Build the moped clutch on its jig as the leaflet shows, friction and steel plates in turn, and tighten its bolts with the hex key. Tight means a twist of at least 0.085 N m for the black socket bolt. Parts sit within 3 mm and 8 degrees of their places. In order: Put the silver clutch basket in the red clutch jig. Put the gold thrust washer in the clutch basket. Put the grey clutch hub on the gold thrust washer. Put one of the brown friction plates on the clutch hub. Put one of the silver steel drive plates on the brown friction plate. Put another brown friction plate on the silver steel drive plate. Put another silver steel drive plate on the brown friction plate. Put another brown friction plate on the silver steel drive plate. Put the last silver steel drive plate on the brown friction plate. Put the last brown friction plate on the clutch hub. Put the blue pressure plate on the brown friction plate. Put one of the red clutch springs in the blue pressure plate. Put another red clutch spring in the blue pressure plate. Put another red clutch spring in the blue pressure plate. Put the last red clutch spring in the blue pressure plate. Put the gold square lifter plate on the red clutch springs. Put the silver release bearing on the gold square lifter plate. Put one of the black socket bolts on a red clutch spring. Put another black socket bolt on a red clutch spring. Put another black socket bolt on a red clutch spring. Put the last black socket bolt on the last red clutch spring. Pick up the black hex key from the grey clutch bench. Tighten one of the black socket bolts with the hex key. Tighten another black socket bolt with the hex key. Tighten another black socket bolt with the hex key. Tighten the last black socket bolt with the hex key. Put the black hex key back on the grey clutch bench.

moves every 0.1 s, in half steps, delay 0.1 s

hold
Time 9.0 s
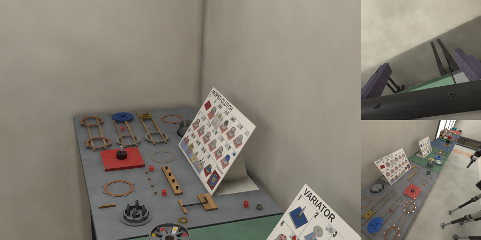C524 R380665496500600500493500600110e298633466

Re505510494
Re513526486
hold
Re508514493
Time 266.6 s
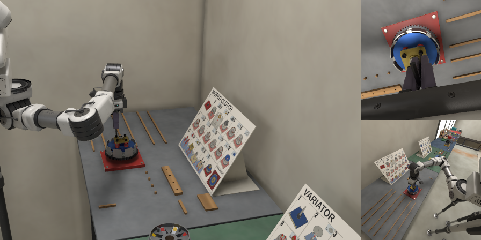C524 R441694664500600500474499596004e432651575

R500500500500500500500
R500500500
R500502500
R498504499
R498506499
R500506500
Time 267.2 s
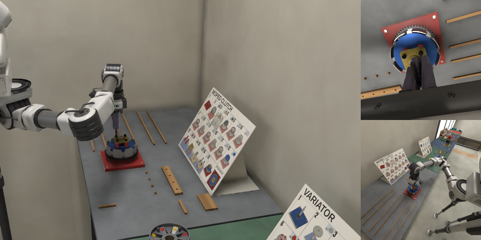C524 R441694664500600500474500596004e432651575

R499504502500526500500
R499502502500570500500
R499500502500602500500
R500500500502614501500
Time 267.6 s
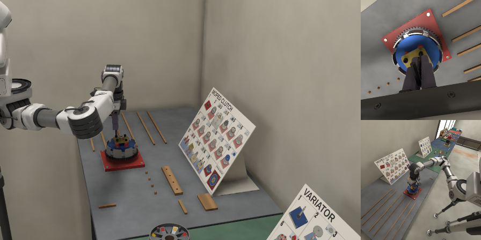C524 R441695664500600500507500600004e432649574

R502500501502616501500
R502500501500616500500
R501500503500616500500
R500500500500614500500
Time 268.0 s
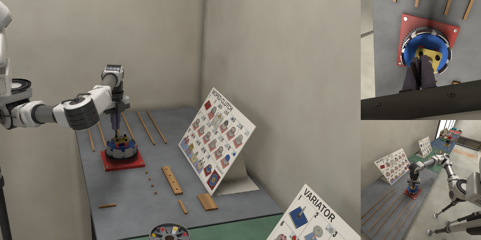C524 R441695664499600501580500560004e429642574

R500500500500614500500
R502500501500616500500e492476503
R502500501500616500500e496488503
R500500500500616500500e502504501
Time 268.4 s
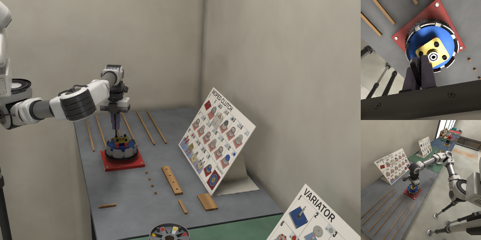C524 R441695665500600501598500478004e427634574

R500500500500616500500e501502498
R500500500500614500500e500498500
R500500500500614500500e500500500
R500500500500616500500e496490500
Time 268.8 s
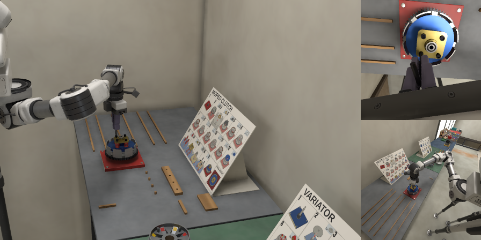C524 R441695664500600500548500412004e427634574

R500500500502616501500e500502500
R500500500502616501500e498500499
R500502500500616500500e503508499
R500502500500616500500e499496502
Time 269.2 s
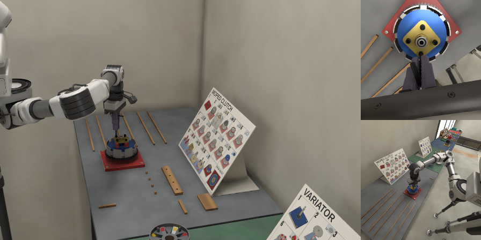C524 R441695664500600501465500407004e427633574

R500502500500616500500e498494499
R500500500502616501500e496496498
R500500500500590500500
R500500500500544500500
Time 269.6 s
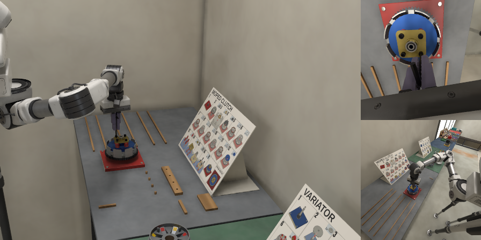C524 R441695664500600500407500464004e426633574

hold
hold
R500496500
R500490500500492500500
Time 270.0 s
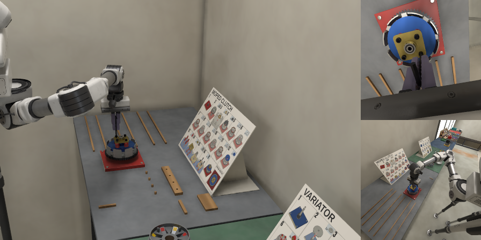C524 R441695664500600500403500474004e426631574

R502492501500452500500e510524498
R502498501500408500500e517544497
R502502501500386500500
R499500502500382500500
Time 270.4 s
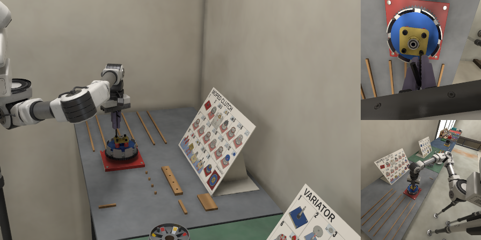C524 R441694664500600500425500434004e427636574

R499500502500382500500
R499500502500382500500e514544502
R500500500500382500500
R500500500500382500500
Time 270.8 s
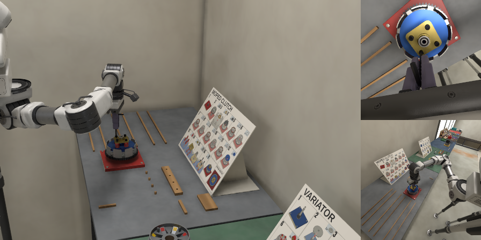C524 R441694664499600500503500400004e430644574

R499500502500382500500e506520501
R499500502500380500500e502502501
R500500500500380500500
R500500500500382500500e500500500
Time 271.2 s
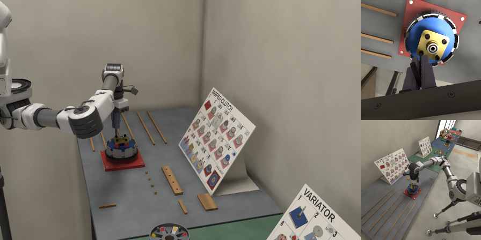C524 R441694665500600500579500439004e432649575

R500500500500382500500e498494499
R498500499500382500500
R498500499502382501500e497498496
R499500502502380501500
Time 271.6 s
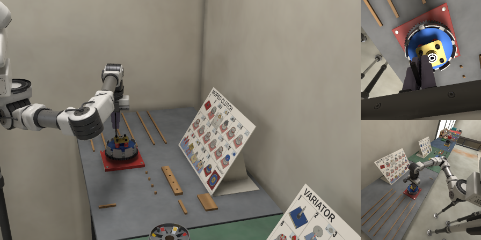C524 R441694664500600500598500522004e432650575

R498500499500380500500e500500500
R498500499500382500500e498494499
R501500498500382500500
R501500498500380500500e498496499
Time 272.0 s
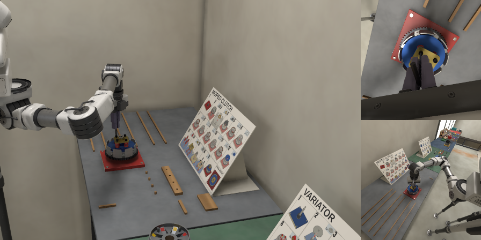C524 R441694664500600501545500589004e432649575

R500500500500380500500e498494499
R500498500500382500500e500498500
R501500498500382500500e498494499
R501500498500390500500
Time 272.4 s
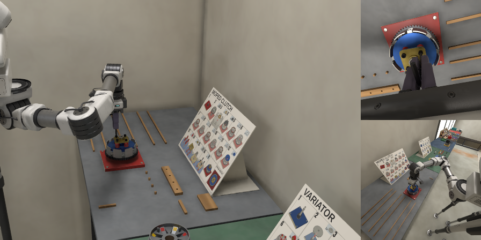C524 R441694664499600501460499592004e432650575

R500500500500430500500
R500500500500474500500
hold
hold
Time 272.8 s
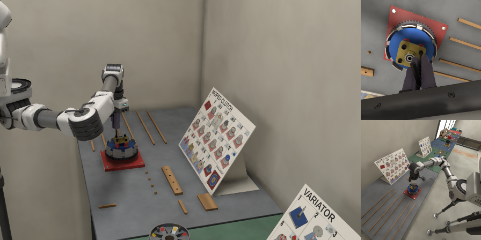C524 R441694664499600500426499567004e432651575

R500500500500500500500
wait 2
R500504500
R500506500
R500506500
R500504500500524500500
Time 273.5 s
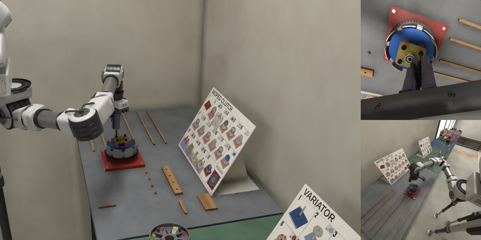C524 R441695664499600500426499567004e432651574

R500504500500568500500
R499502502500598500500
R499502502498608499500
R500502500498610499500e489458499
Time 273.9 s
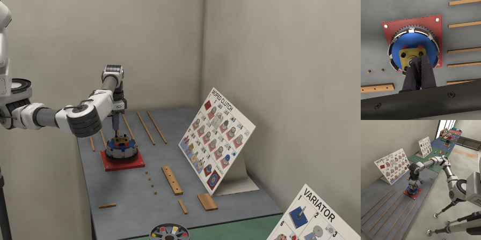C524 R441695664499600500469499595004e431648574

R500500500501610498500
R500500500501608498500
R502500501500608500500
R502500501500610500500
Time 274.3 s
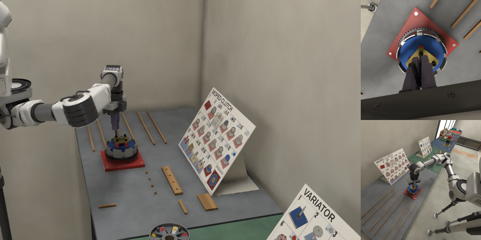C524 R441695664500600500548500588004e429639574

R502500501500610500500e490470502
R502500501500610500500e496490500
R500500500500610500500e500502500
R500500500501610498500e501506498
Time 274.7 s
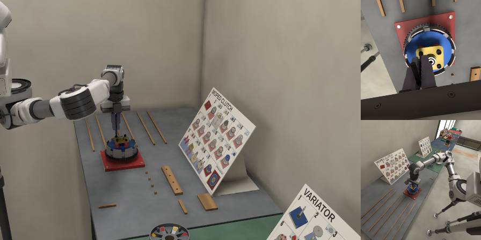C524 R441695665499600500597501525004e427634575

R500500500501608498500e498494504
R502500501500608500500e502502501
R502500501500610500500e501498503
R500500500500610500500e502504501
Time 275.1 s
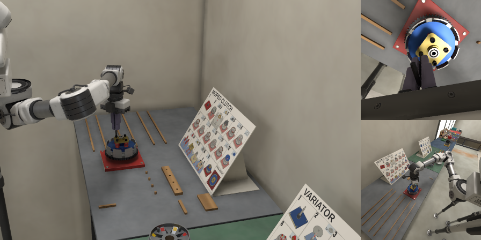C524 R441696665500600500585500447004e427634574

R500500500500610500500e500500500
R500500500500610500500e499498497
R501500498500610500500e499502497
R501500498500608500500e496494498
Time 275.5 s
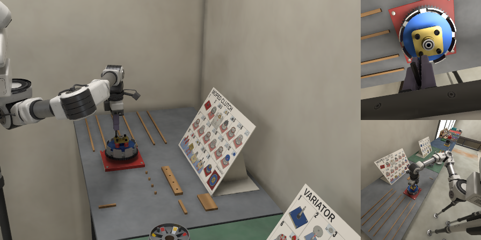C524 R441696664500600500519500402004e427634575

R500500500500608500500e501504498
R500500500500610500500
R500500500500610500500e501502498
R500500500501610498500e501504498
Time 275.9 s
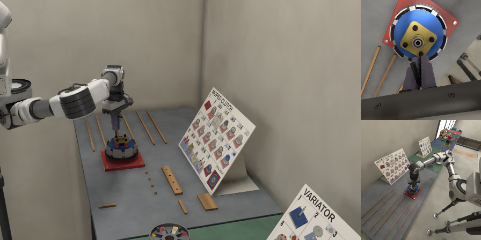C524 R441696664499600500442500418004e427633575

R500500500500610500500
R500500500500586500500
R500500500500542500500
hold
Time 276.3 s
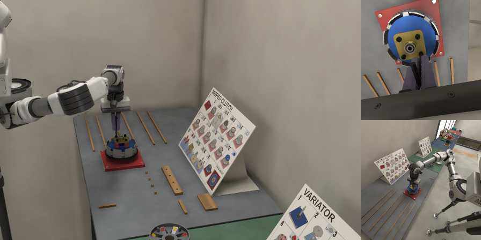C524 R441696664499600500404499473004e426630575

hold
R500496500
R500490500501492498500
R500492500501452498500
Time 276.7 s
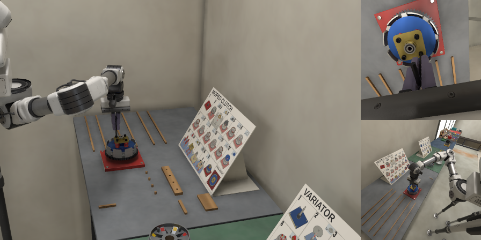C524 R441695664499600500404499474004e425630575

R502498501500408500500e515540496
R502500501498386499500
R502500501500382500500
R499500502500380500500e517546501
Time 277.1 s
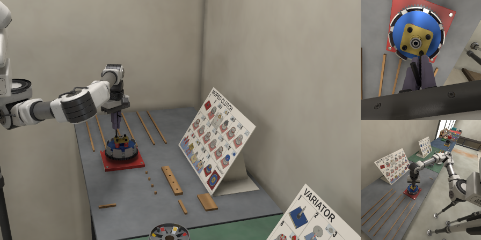C524 R442694664500600500441500419004e427636574

R499500502500382500500
R499500502500382500500
R499502502500382500500
R499500502500382500500e513542506
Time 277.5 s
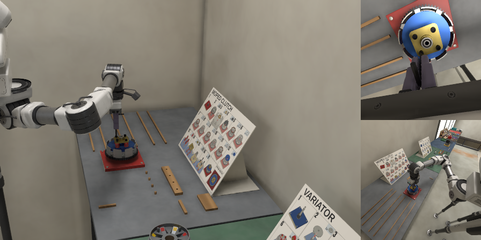C524 R441694664500600501525501403004e430645574

R500500500500380500500e505518503
R500500500500380500500e500500500
R498500499500382500500
R497500501500382500500e500500500
